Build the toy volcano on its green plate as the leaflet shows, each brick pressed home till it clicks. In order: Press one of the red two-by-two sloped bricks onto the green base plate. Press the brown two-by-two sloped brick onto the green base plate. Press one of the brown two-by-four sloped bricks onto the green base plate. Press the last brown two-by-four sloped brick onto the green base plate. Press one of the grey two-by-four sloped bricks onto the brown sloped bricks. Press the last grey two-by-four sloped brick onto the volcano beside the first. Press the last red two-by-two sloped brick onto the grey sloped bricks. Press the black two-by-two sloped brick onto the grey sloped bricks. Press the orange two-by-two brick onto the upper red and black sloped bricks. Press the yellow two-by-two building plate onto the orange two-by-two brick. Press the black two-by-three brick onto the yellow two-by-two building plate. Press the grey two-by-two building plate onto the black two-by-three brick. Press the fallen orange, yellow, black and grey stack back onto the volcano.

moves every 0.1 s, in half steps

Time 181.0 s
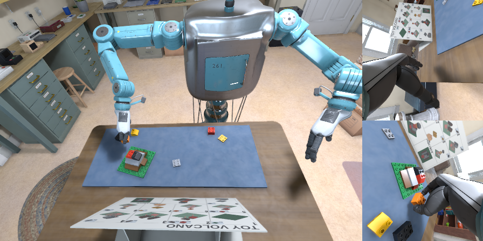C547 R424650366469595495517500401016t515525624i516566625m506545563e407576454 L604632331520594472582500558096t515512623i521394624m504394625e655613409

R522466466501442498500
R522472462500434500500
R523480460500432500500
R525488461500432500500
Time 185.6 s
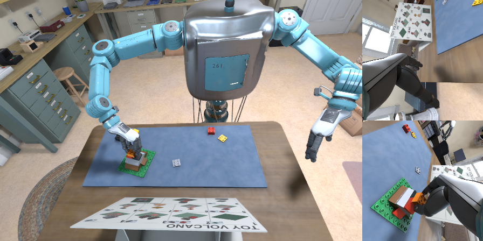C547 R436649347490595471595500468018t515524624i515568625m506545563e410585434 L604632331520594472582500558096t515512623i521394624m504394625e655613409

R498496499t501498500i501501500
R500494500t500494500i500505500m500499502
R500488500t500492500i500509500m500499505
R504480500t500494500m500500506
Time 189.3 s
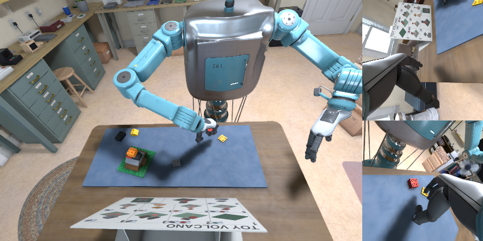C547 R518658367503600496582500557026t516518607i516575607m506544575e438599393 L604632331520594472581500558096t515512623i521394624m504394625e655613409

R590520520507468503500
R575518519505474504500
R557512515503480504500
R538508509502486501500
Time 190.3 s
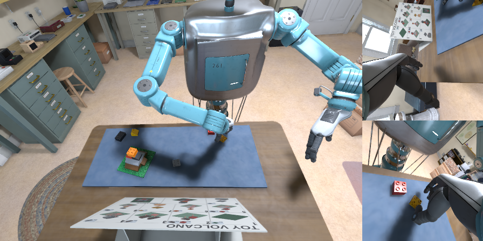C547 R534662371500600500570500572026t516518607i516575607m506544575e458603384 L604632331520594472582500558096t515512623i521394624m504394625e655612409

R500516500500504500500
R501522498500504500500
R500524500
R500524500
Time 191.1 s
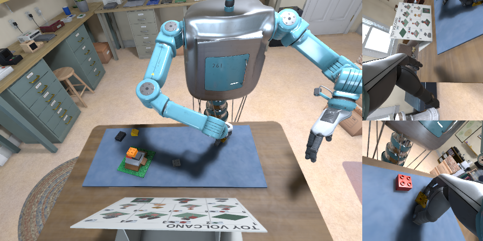C547 R534670371500600500571500570026t516518606i516575607m506544575e459607385 L604632331520594472581500558096t515512623i521394624m504394625e655612409

hold
Ri500500501
hold
Rt500503500i500498501
Rt500505500i500495501
hold
Ri500495500
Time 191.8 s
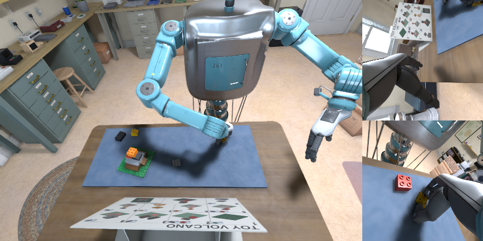C547 R534670371500600500571500570021t517522606i517573608m506544575e460607385 L604632331520594472581500558096t515512623i521394624m504394625e655612409

Ri500495500
Ri500495500
Rt500496500i501495500
Ri501495500
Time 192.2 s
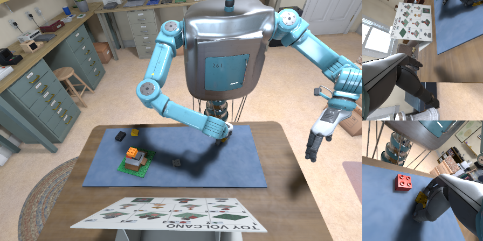C547 R534670371500600500571500570018t517523606i517569607m506544575e460607385 L604632331520594472582500558096t515512623i521394624m504394625e655612409

Ri501495500
Ri500496500
Ri500496500
Rt500501500i499500500
Rt500503500i500498500m500500498
Rt500505499i500497499m500500497
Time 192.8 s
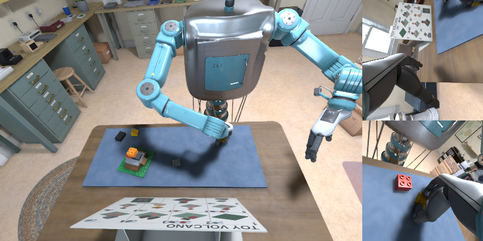C547 R534670371500600500571500570019t516520606i518564607m506544575e459607385 L604632331520594472582500558096t515512623i521394624m504394625e655612409

Rm500500497
Rt501504499i501494498m500500497
Rm500500497
Rt500503499m500500497
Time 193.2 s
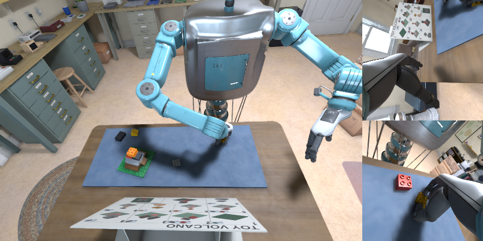C547 R534670371500600500571500570017t517523607i518565608m507544570e459607385 L604632331520594472582500558096t515512623i521394624m504394625e655612409

Rm500500497
hold
R500500500m500500497
R500494500
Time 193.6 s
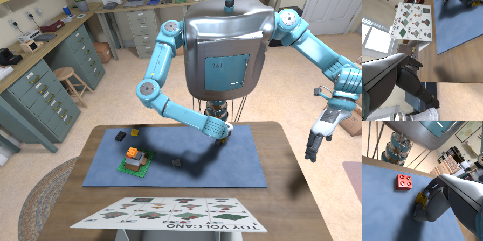C547 R534670371500600500571500570017t517523607i518565608m507544566e459607385 L604632331520594472582500558096t515512623i521394624m504394625e655612409

R500488500m500500497e495488496
R500482500
R500480500
R500478500m500501498
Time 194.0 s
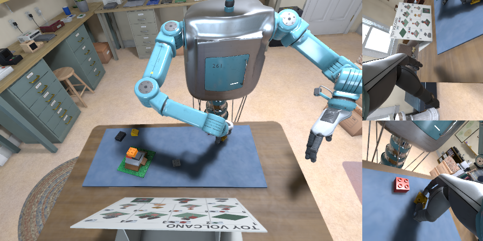C547 R534666371500600500571500570017t517523607i518565608m507544564e459604385 L604632331520594472582500558096t515512623i521394624m504394625e655613409

R500478500
R500478500
R500480500
R500482500
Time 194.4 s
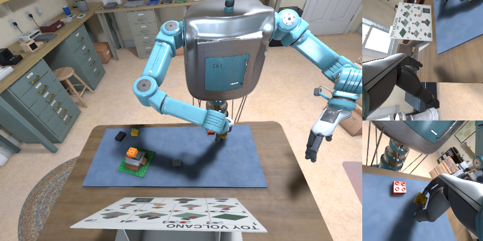C547 R534662371500600500571500570017t517523607i518565608m507545562e458603384 L604632331520594472582500558096t515512623i521394624m504394625e655613409

hold
hold
hold
R482496496500508500500
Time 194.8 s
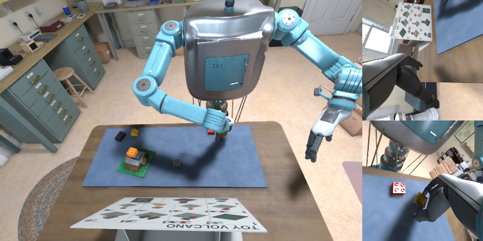C547 R534661371500600500572500570017t517523607i518565608m507545562e458602384 L604632331520594472581500558096t515512623i521394624m504394625e655613409

R460490490500514500500
R435486483500520500500
R417482479500526500500e425480533
R403478477500532500500e416474543
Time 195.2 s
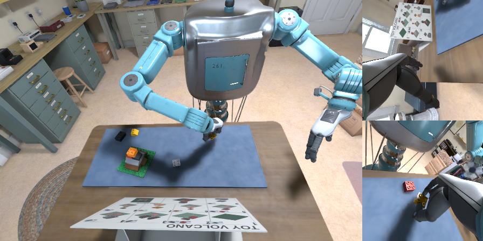C547 R519657367500600500583500556017t517523607i518565608m507545562e446600389 L604632331520594472582500558096t515512623i521394624m504394625e655613409

R395476473500534500500e416474551
R392476472500536500500e426476554
R390476471500536500500e434478557
R389476473502536501500e440478558
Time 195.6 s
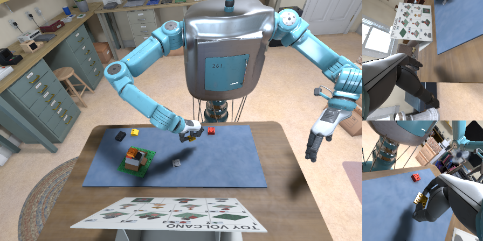C547 R495652361500600500594500533017t517523607i518565608m507545562e429594401 L604632331520594472582500558096t515512623i521394624m504394625e656612409

R389478473502536501500e447476557
R390478471500536500500
R392480472500536500500
R389484473499536502500
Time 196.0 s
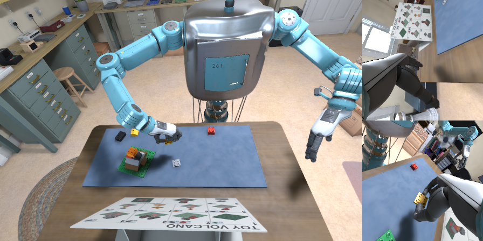C547 R472647355501600500600499506017t517523607i518565608m507545562e419590412 L604632331520594472582500558096t515512623i521394624m504394625e656613409

R389486473499536502500
R390488471500536500500
R392492472502534501500
R402498474501532503500
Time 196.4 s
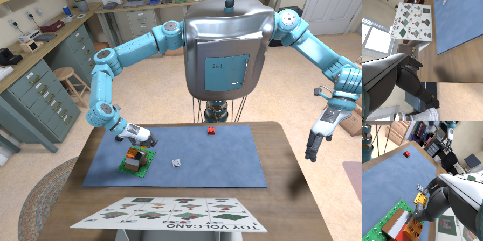C547 R448645349500600500598500480017t517523607i518565608m507545562e415588419 L604632331520594472582500558096t515512623i521394624m504394625e656613409

R417502479499528502500e495490506
R441502485499520502500t498503498i501494498
R459502489499512502500
R480504495500506500500
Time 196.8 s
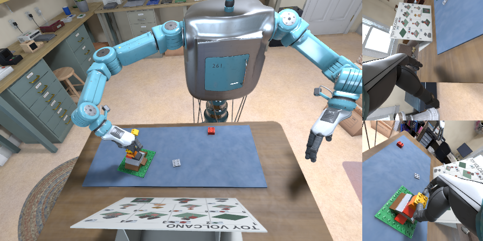C547 R436646346500600500594500467017t516523607i518565608m507545562e414587420 L604632331520594472582500558096t515512623i521394624m504394625e655612409

R495502497
hold
R500500500499500502500
hold
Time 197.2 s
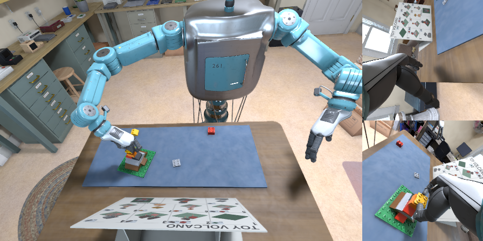C547 R436646346500600500594500467017t516523607i517565608m507545562e414587420 L604632331520594472582500558096t515512623i521394624m504394625e655613409

hold
R501502503500504500500
R503506504502508501500
R503510504
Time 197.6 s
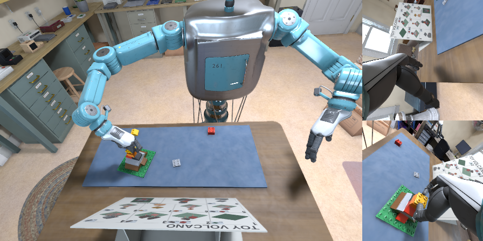C547 R436647347499600501593501464017t516523607i517565608m507545562e414587421 L604632331520594472582500558096t515512623i521394624m504394625e655613409

R502510501500502500500
R498508499
R496504498
R497504496
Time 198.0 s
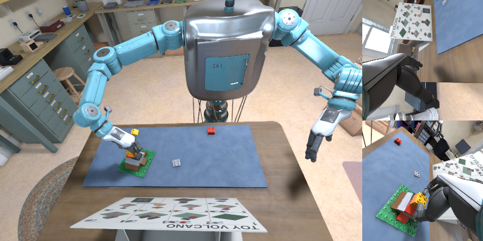C547 R436648347499600500593501463017t516524607i518566608m507545562e414587421 L604632331520594472581500558096t515512623i521394624m504394625e655612409

R498504495
R502502496
R504502497
R504502500
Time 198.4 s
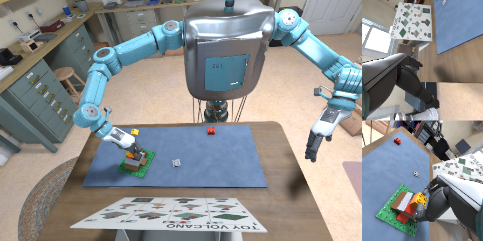C547 R436648346499600500593501463017t516524607i518566608m507545562e414587421 L604632331520594472582500558096t515512623i521394624m504394625e655613409

R505502503
R501502503
R495502502
R496504500
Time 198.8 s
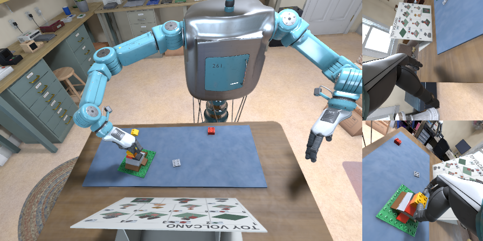C547 R436648346499600500593501463017t515524607i517566608m507545562e414587421 L604632331520594472581500558096t515512623i521394624m504394625e655613409

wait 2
Rt500501499i500496499
Rt500500501i500499500
Rt500499500i500501500
Rt500498500i500502500
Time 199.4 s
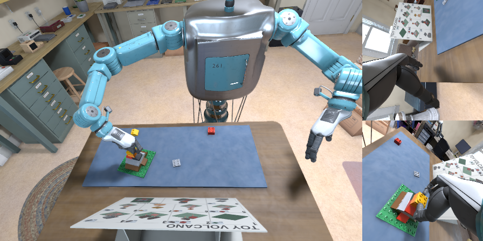C547 R436648346499600501593501463018t515523607i517567609m507545562e414587421 L604632331520594472582500558096t515512623i521394624m504394625e655613409

Rt500497500i500503500
R500502500t500496500i500503500
Rt499493501i499510499m500499504
Rt500496500i499508499m500499506
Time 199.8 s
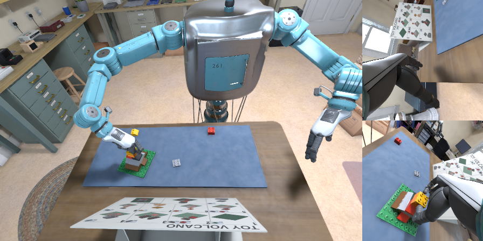C547 R436648346499600501593501463027t515517607i517574608m507544565e414588421 L604632331520594472582500558096t515512623i521394624m504394625e655613409

Ri499505499m500500507
Rt501501499m500500506
Rm500500506
hold
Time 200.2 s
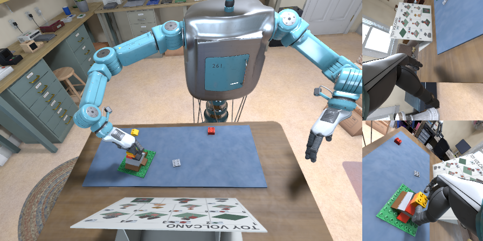C547 R436648346499600500593501463028t516517607i516576608m507544573e414588421 L604632331520594472582500558096t515512623i521394624m504394625e655612409

R500494500
R498486499
R498480499
R498480499
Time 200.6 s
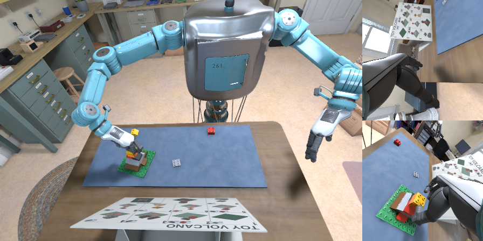C547 R436645346499600500593501463028t516517606i516576608m507544574e414587421 L604632331520594472582500558096t515512623i521394624m504394625e655612409

R498486499498500499500
hold
R500498500
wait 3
Rt500503500i500497500
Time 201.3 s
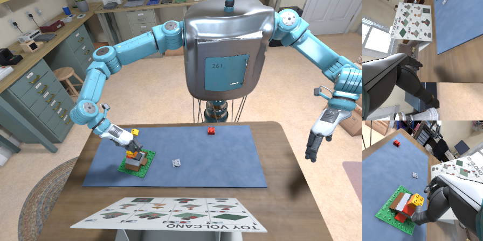C547 R436644346500600500593500463028t516517606i516576608m507544574e414586422 L604632331520594472582500558096t515512623i521394624m504394625e655612409

R500502500t501508500i501492500
Rt501512500i501488500
Ri501488500
Rt501506500i501495500
